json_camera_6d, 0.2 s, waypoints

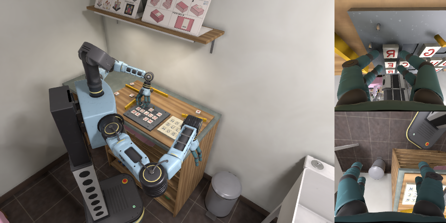R 102 223 1001, -5 77 64, -83 -39 40, 112, tips 19 -66 131, 19 66 131, -19 66 131, -19 -66 131. L -194 -52 1486, -29 92 28, 79 39 -47, 41, tips 19 27 131, 19 -31 131, -19 -24 131, -19 24 131. Base. Camera 967, 5 -77 -64
{"right": {"position": [0.102, 0.223, 1.001], "rotation": [-0.551, 0.509, -0.661, -0.832, -0.387, 0.396], "gripper": 0.112, "thumb": [0.019, -0.066, 0.131], "index": [0.019, 0.066, 0.131], "middle": [-0.019, 0.066, 0.131], "ring": [-0.019, -0.066, 0.131]}, "left": {"position": [-0.194, -0.052, 1.486], "rotation": [0.540, -0.086, 0.837, 0.791, 0.390, -0.471], "gripper": 0.041, "thumb": [0.019, 0.027, 0.131], "index": [0.019, -0.031, 0.131], "middle": [-0.019, -0.024, 0.131], "ring": [-0.019, 0.024, 0.131]}, "base": [0.000, 0.000, 0.000]}

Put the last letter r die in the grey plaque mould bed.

{"right": {"position": [0.102, 0.223, 1.001], "rotation": [-0.551, 0.509, -0.661, -0.833, -0.387, 0.397], "gripper": 0.112, "thumb": [0.019, -0.066, 0.131], "index": [0.019, 0.066, 0.131], "middle": [-0.019, 0.066, 0.131], "ring": [-0.019, -0.066, 0.131]}, "left": {"position": [-0.192, -0.067, 1.478], "rotation": [0.534, -0.088, 0.841, 0.797, 0.386, -0.465], "gripper": 0.044, "thumb": [0.019, 0.026, 0.131], "index": [0.019, -0.033, 0.131], "middle": [-0.019, -0.026, 0.131], "ring": [-0.019, 0.026, 0.131]}, "base": [0.000, 0.000, 0.000]}
